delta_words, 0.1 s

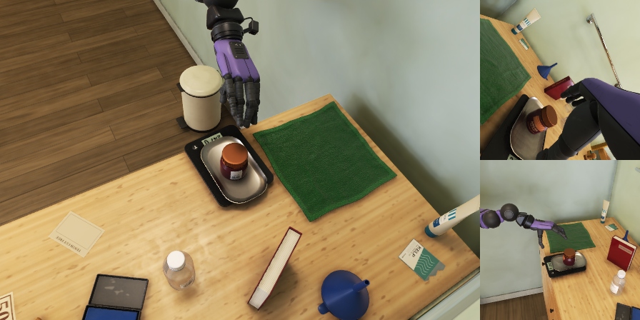R 32 537 467, -13 89 -45, 50 -33 -80, 93, tips 15 -10 122, 22 103 119, 4 105 123, -13 105 120, -29 102 98. Base. Camera 673, 6 84 53, 100 -7 0

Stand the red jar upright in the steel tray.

R left 1 up 3 away 7 tipnear 1 cw 1 tipright 1t500500500i500500500m500500500r500500500l500500500 B500500500
